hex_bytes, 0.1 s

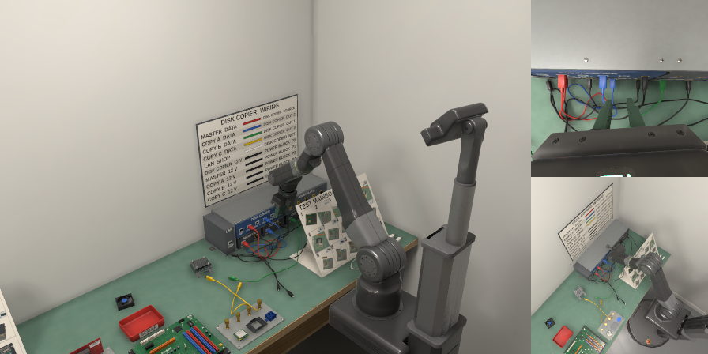R 20 1055 1771, -23 95 22, 69 0 72, 26. Base. Camera 1189, -2 44 90, 100 4 0

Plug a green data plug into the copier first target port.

8136D98058087F37E8C40800800800
